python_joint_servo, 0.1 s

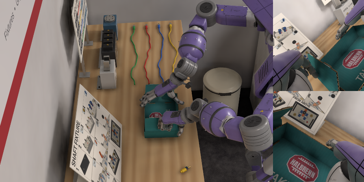R joints 112 16 -110 97 47 -57 91, 527 73 41, -1 12 -99, 98 21 2, 96, tips 16 -37 105, 27 143 97, 5 145 109, -17 145 97. L joints -44 109 46 126 35 -41 71, 482 245 82, 16 -3 -99, -97 20 -16, 47, tips 14 -5 124, 15 -89 125, 6 -44 74, -10 -40 66. Torso joints 456. Base. Camera 334 1500 1498, 15 -71 -68, -99 -16 -6
right.servo_j([1.961, 0.271, -1.913, 1.687, 0.812, -0.997, 1.582])
right.gripper.move(0.096)
right.move_thumb(0.016, -0.037, 0.105)
right.move_index(0.027, 0.143, 0.097)
right.move_middle(0.005, 0.145, 0.109)
right.move_ring(-0.017, 0.145, 0.097)
left.servo_j([-0.776, 1.895, 0.811, 2.200, 0.612, -0.714, 1.240])
left.gripper.move(0.047)
left.move_thumb(0.014, -0.005, 0.124)
left.move_index(0.015, -0.089, 0.125)
left.move_middle(0.006, -0.044, 0.074)
left.move_ring(-0.010, -0.040, 0.066)
torso.move(0.456)
base.move(0.000, 0.000, 0.000)

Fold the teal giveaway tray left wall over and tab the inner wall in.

right.servo_j([1.924, 0.269, -1.936, 1.690, 0.693, -1.001, 1.648])
right.move_thumb(0.015, -0.037, 0.106)
right.move_index(0.026, 0.143, 0.097)
right.move_middle(0.006, 0.144, 0.110)
left.servo_j([-0.817, 1.863, 0.803, 2.140, 0.498, -0.514, 1.193])
left.gripper.move(0.048)
left.move_index(0.016, -0.093, 0.125)
left.move_ring(-0.010, -0.040, 0.065)
torso.move(0.455)
